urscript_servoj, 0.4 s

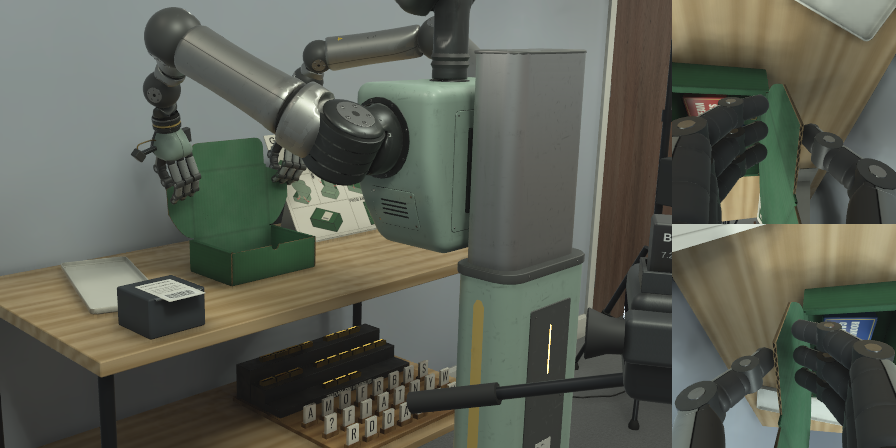R joints 122 23 -128 75 -54 34 -27, 689 -149 951, 17 23 -96, -98 9 -16, 13, tips 0 -16 144, 23 15 146, 0 15 146, -23 15 146. L joints 122 23 -127 76 -54 33 -28, 685 148 951, 18 -23 -96, 98 7 17, 25, tips 0 21 144, 23 -21 146, 0 -21 147, -23 -21 147. Torso joints 611. Base. Camera -892 1175 1302, 70 -68 -22, -69 -72 1
servoj([2.1210, 0.3982, -2.2253, 1.3077, -0.9455, 0.5915, -0.4775]) # right
rq_move(228) # right
set_thumb([0.000, -0.016, 0.144]) # right
set_index([0.023, 0.015, 0.146]) # right
set_middle([0.000, 0.015, 0.146]) # right
set_ring([-0.023, 0.015, 0.146]) # right
servoj([2.1249, 0.4058, -2.2171, 1.3321, -0.9505, 0.5732, -0.4925]) # left
rq_move(205) # left
set_thumb([0.000, 0.021, 0.144]) # left
set_index([0.023, -0.021, 0.146]) # left
set_middle([0.000, -0.021, 0.147]) # left
set_ring([-0.023, -0.021, 0.147]) # left
set_torso([0.611])
set_base([0.000, 0.000, 0.0000])

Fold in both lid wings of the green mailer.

rq_move(221) # right
set_thumb([0.000, -0.017, 0.145]) # right
set_index([0.023, 0.015, 0.147]) # right
set_middle([0.000, 0.015, 0.147]) # right
set_ring([-0.023, 0.015, 0.147]) # right
servoj([2.1251, 0.4050, -2.2174, 1.3302, -0.9507, 0.5745, -0.4936]) # left
rq_move(255) # left
set_thumb([0.000, 0.010, 0.141]) # left
set_index([0.023, -0.014, 0.144]) # left
set_middle([0.000, -0.013, 0.145]) # left
set_ring([-0.023, -0.013, 0.145]) # left
set_base([0.000, 0.000, 0.0003])
